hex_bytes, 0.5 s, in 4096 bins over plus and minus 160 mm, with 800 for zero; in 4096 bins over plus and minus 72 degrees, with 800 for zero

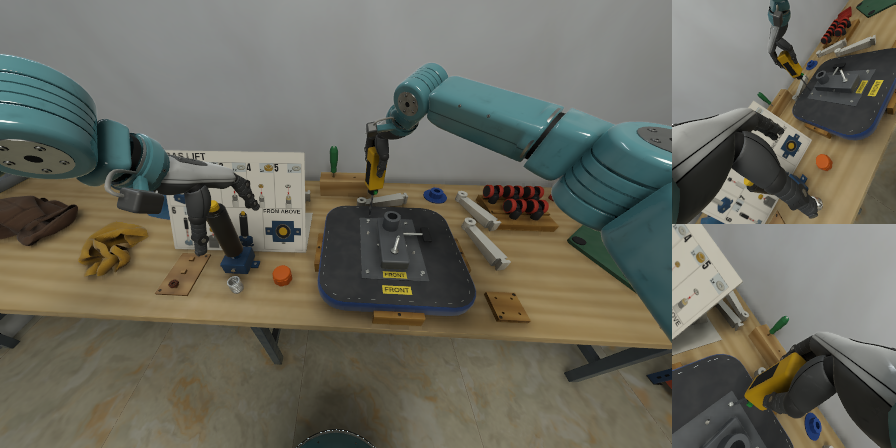R 105 296 526, 2 100 2, -26 -1 97, 35, tips 17 19 125, 24 70 125, 7 70 125. L -179 260 272, 0 100 0, -42 0 -91, 96, tips 15 12 123, 21 -106 124, 4 -106 125. Base. Camera 1338, 0 69 72, 100 0 0

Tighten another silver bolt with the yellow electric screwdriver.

82381183F7F57EF800C97800800800800800800800800800800800800800800800000800800800800800800800800800800800800
